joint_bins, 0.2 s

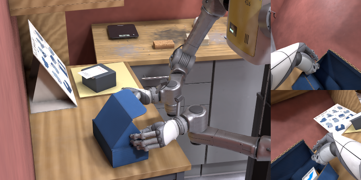R joints 19 18 -62 94 -60 -67 164, 604 0 102, 80 54 -26, 59 -79 16, 5, tips 17 41 134, 27 65 137, 6 60 135, -10 57 131. L joints 3 28 -44 104 -63 -62 164, 585 195 101, 90 -34 -25, -39 -91 -16, 2, tips 18 -46 132, 25 -65 136, 5 -63 138, -11 -61 130. Torso joints 862. Base. Camera 896 1332 911, -23 -85 -47, -96 27 -1

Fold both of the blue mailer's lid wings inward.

127 128 128 128 127 127 128 8 128 128 128 128 127 128 128 128 128 128 128 128 128 124 128 127 127 123 127 0 128 128 128 128 128 128 128 128 128 128 128 128 129 128 128 128
